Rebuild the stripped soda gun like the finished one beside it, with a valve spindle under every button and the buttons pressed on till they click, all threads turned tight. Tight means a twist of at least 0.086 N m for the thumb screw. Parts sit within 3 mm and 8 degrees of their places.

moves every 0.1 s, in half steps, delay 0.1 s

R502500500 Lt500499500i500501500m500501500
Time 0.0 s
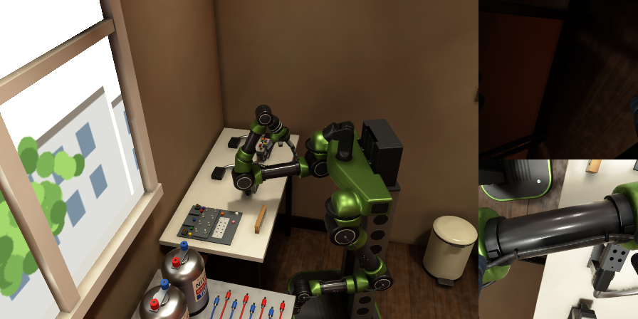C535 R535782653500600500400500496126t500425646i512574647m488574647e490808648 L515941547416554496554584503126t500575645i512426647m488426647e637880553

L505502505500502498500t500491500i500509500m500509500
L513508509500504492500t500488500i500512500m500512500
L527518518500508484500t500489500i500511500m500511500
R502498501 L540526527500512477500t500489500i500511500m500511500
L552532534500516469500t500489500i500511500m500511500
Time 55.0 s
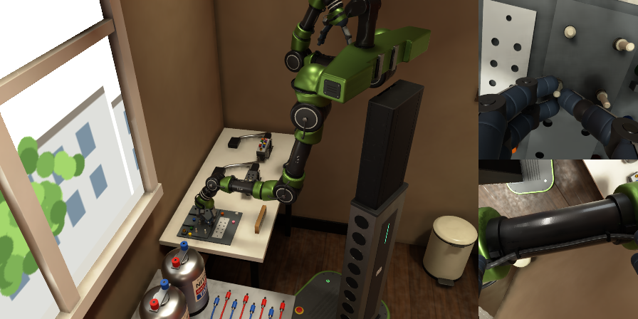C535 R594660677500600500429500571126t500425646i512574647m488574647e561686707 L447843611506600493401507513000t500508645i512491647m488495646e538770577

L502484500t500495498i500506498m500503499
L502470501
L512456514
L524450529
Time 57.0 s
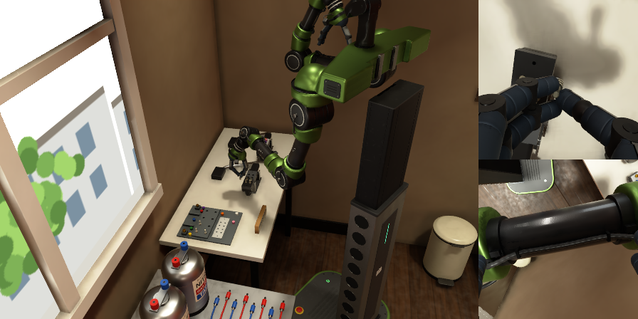C535 R594660677500600500429500571126t500425646i512574647m488574647e561686706 L487819671506600493401507513000t500507644i512492646m488497645e541766596

L541524554
L524532531
L511526512
Lt500497499i500507497
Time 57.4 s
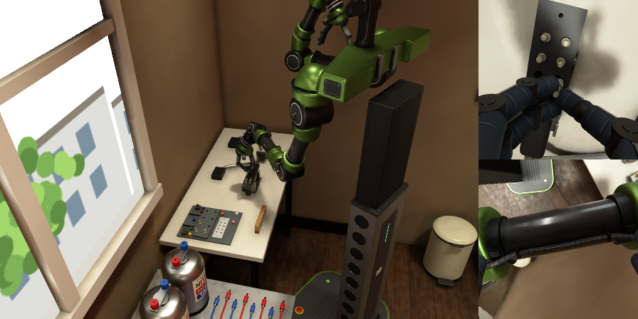C535 R595661677500600500429500571126t500425646i512574647m488574647e561686706 L495822682506600493401507513000t500507644i512492646m488497645e542764603

hold
hold
hold
hold
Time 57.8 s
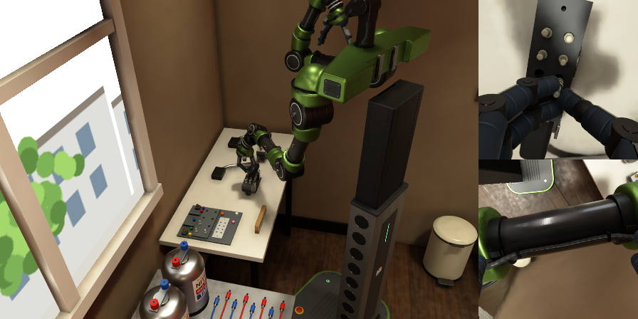C535 R595660677500600500429500571126t500425646i512574647m488574647e561686706 L495824683506600493401507513000t500507645i512493646m488497645e542764604

hold
hold
L499500496
hold
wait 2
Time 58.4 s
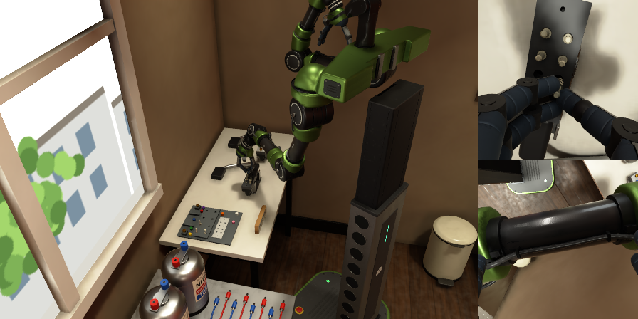C535 R595660677500600500429500571126t500425646i512574647m488574647e561686707 L495824683506600493401507513000t500507645i512493646m488497645e542764603

L503502497
L505506497
L505508497
L503508497
L501508498
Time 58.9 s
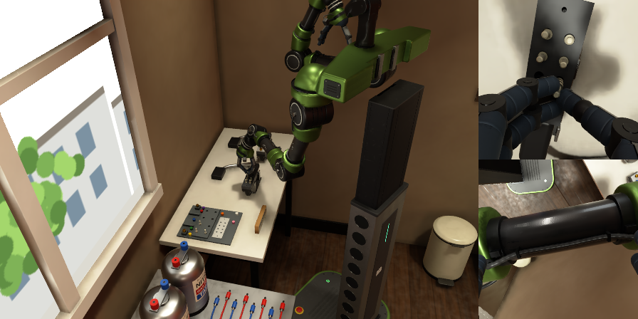C535 R595660677500600500429500571126t500425646i512574647m488574647e561686707 L495825682506600493401507513000t500507645i512493646m488497645e542764603

L501508498
hold
hold
hold
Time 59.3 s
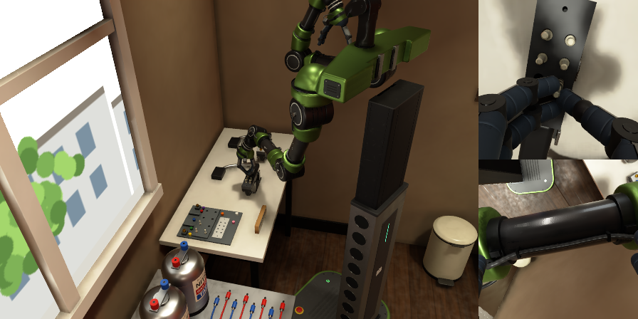C535 R595660677500600500429500571126t500425646i512574647m488574647e561686707 L495826682506600493401507513000t500507645i512493646m488497645e542764603

hold
L500510498
L500520498t500497499i500505498m500501500
L500518498t500499500i500502500
L501510498t500501500i500499500m500499500
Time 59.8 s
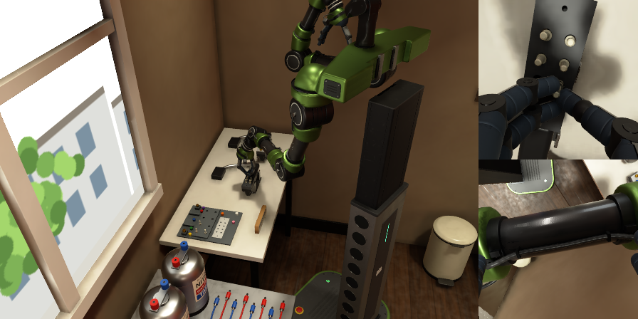C535 R595660677500600500429500571126t500425646i512574647m488574647e561686707 L495828682506600493401507513000t500507645i512493646m488497645e542764603

Lt500502500i500498500m500498500
Lt500503500i500497500m500496500
Lt500504500i500496500m500495500
Lt500506500i500495500m500492501
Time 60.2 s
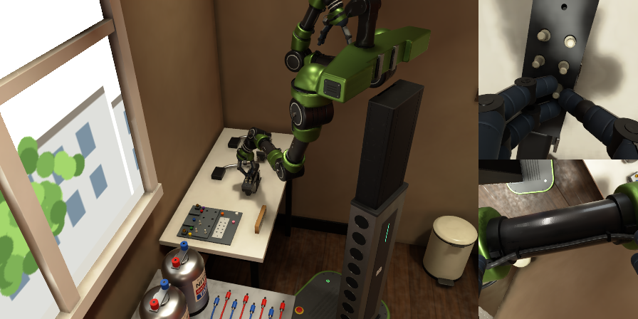C535 R595660677500600500429500571126t500425646i512574647m488574647e561686707 L495829682506600493401507513000t500509645i512490647m488495645e542764603

Lm500493501
Lt500505501
Lt500502501m500497501
L500496498
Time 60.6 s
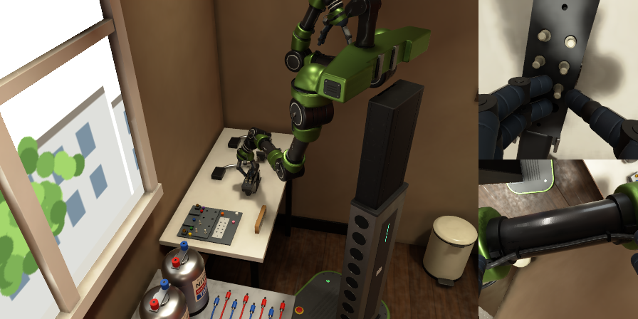C535 R595660677500600500429500571126t500425646i512574647m488574647e561686707 L495829682506600493401507513012t500516645i512486647m488487646e542764603

L499482496
L496468493m500499500
L486460479
L470462464
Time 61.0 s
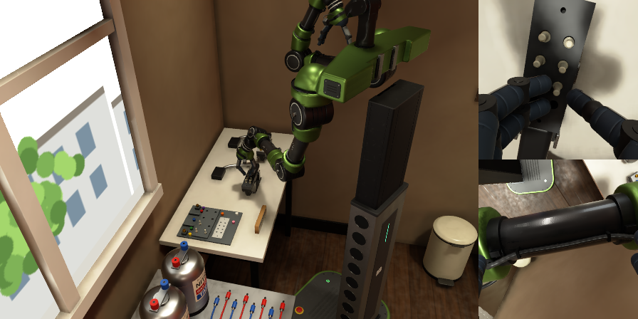C535 R595661677500600500429500571126t500425646i512574647m488574647e561686707 L495827682506600493401507513013t500516646i512486647m488486647e542764603

L450472441
L433486422
L421494409
L415498402
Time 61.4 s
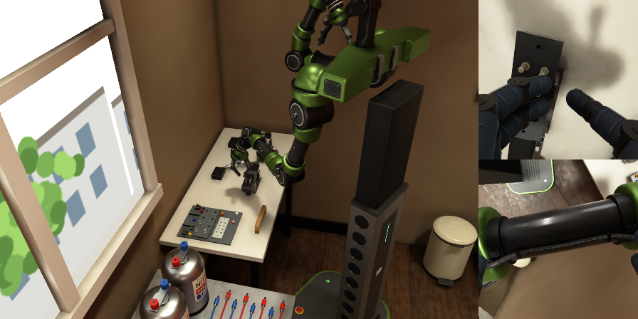C535 R595661677500600500429500571126t500425646i512574647m488574647e561686707 L487822672506600494401507513013t500516646i512486647m488486647e541766598

L414500398
L414502396
L414506398
L412510399
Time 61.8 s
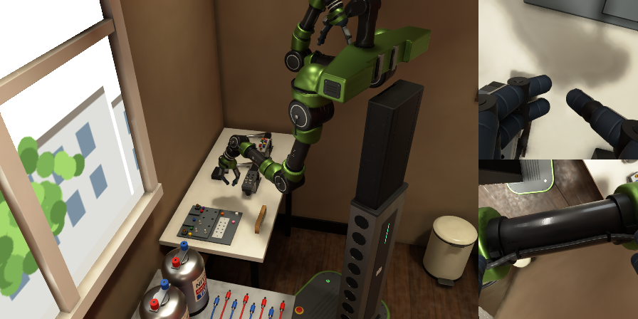C535 R594660677500600500429500571126t500425646i512574647m488574647e561686707 L472823656506600494401507513013t500516646i512486647m488486647e540768589

L413516401
L415520400
L415526400
L417532401
